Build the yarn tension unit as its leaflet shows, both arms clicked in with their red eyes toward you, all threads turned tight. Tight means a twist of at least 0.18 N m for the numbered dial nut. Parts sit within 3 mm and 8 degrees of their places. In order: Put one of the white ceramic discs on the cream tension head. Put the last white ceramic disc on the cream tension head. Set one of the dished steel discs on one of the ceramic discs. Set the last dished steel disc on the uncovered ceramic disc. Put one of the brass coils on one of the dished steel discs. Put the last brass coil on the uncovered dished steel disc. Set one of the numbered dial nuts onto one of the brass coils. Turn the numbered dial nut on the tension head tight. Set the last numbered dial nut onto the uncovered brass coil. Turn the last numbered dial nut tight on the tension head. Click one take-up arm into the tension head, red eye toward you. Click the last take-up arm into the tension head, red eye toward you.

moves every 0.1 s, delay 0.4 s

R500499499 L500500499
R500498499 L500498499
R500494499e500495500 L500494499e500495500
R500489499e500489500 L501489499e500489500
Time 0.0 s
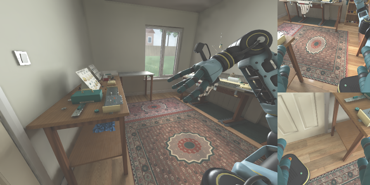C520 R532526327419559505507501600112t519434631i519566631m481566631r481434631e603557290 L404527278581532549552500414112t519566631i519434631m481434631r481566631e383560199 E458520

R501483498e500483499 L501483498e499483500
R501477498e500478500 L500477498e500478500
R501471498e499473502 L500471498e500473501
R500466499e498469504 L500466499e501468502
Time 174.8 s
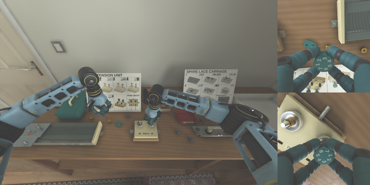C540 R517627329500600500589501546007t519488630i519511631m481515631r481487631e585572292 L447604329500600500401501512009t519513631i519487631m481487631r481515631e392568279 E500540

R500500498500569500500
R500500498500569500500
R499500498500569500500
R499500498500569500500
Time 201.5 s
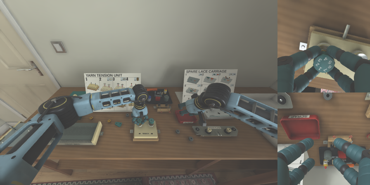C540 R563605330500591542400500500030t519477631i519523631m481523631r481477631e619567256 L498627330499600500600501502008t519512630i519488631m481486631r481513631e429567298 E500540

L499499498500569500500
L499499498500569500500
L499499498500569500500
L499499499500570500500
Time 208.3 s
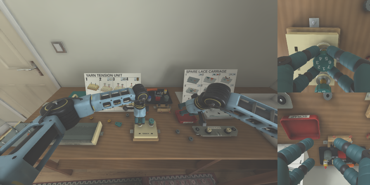C540 R563604330500591542400500500030t519477631i519523631m481523631r481477631e619567256 L499626330499600499520501598009t519512631i519486631m481486630r481513631e429569298 E500540

L499500498501569500500
L499501499500569500500
L499501499500570500500
L499501499500570500500
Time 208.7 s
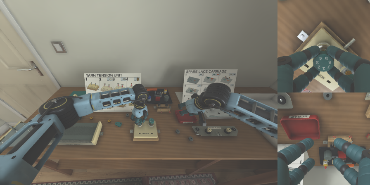C540 R563605330500591542400500500030t519477631i519523631m481523631r481477631e619567256 L499626330500600500586501551009t519512631i519486631m481487630r481513631e429568298 E500540

L499501499500570499500
L499501499500569499500
L499501499500569500500
L499501499500569500500
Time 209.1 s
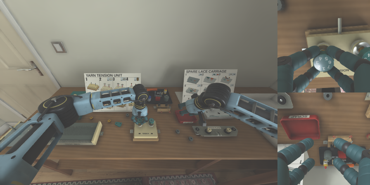C540 R563604330500591542400500500030t519477631i519523631m481523631r481477631e619567256 L499626330499600500596501471009t519512631i519486631m481486630r481513631e429567298 E500540

L499501499500569500500
L499501499500570500500
L499501499500570500500
L499501499500570500500i500508497
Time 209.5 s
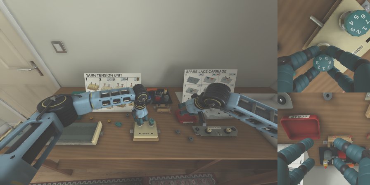C540 R563604330500591542400500500030t519477631i519523631m481523631r481477631e619567256 L499626330500600500543500410009t519512631i519486631m481486630r481513631e429565298 E500540

L499501499500569500500
L499501499500565500500
L499501499500546500500
L499501499500524500500
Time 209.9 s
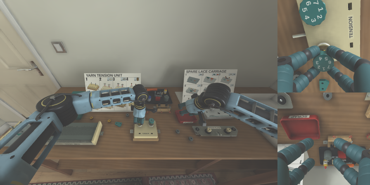C540 R563604330500591542400500500030t519477631i519523631m481523631r481477631e619567256 L499626330500600500462500407009t519512631i519486631m481486630r481513631e429565299 E500540

hold
Lt499498500i501505498m501504499r501494499
hold
Lt500499500i500504499m500503499r500495499
